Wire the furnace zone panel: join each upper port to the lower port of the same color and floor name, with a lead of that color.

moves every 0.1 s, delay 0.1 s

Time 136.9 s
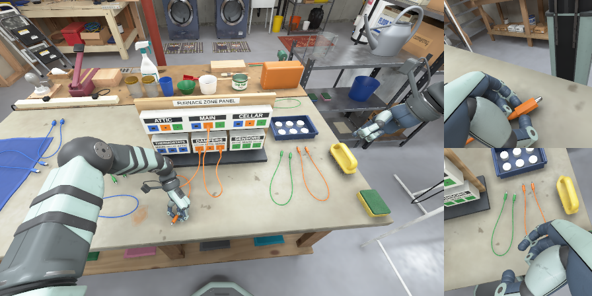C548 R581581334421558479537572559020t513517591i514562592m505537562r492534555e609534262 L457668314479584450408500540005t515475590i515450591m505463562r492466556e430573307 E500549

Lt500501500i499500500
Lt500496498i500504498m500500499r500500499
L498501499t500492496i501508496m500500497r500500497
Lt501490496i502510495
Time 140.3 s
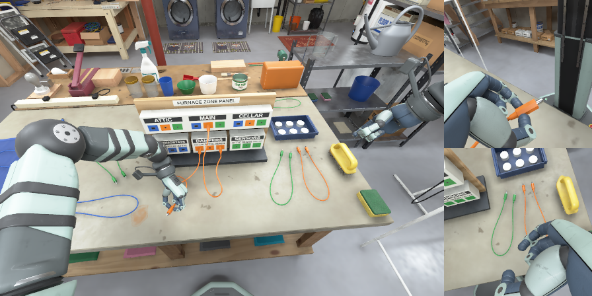C548 R581581334421558479537572559020t513517591i514562592m505537562r492534555e609534262 L458646314482580443405501531003t514473591i515452592m506462553r492464547e424559304 E500549

L504473500489486502500
L504474500489485502500
L505474500489485503500
L505474500489485503500
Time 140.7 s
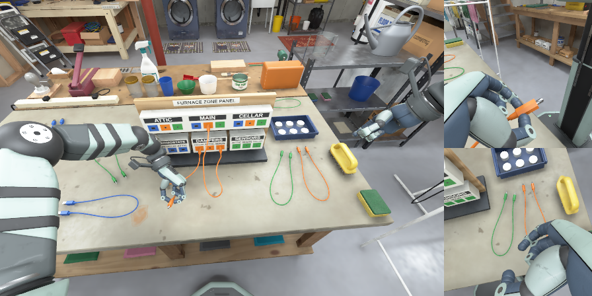C548 R581581334421558479537572559020t513517591i514562592m505537562r492534555e609534262 L461634314494569428400501509003t514473591i515452592m506462553r492464547e417558301 E500549

L505474499489485502500
L504475499489485502500
L504475499489485503500
L504474499489485503500
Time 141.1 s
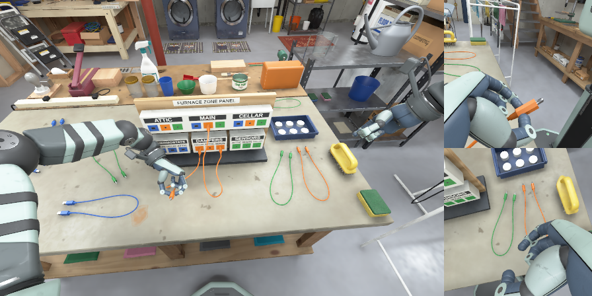C548 R581581334421558479537572559020t513517591i514562592m505537562r492534555e609534262 L463622314509556418401497487003t514473591i515452592m506462553r492464547e408558296 E500549

L505474499489485502500
L505475499489485502500
L504474499488485502500
L504474499489485502500e483514485
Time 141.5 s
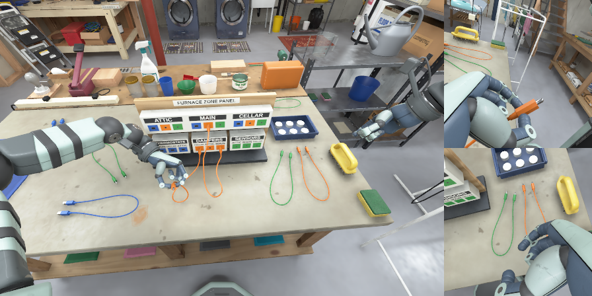C548 R581581334421558479537572559020t513517591i514562592m505537562r492534555e610534262 L466610314527542413407489466003t514473591i515452592m506462553r492464547e398561290 E500549

L505474499489485503500
L505474498489485503500
L505475498489485502500
L506477499489485502500
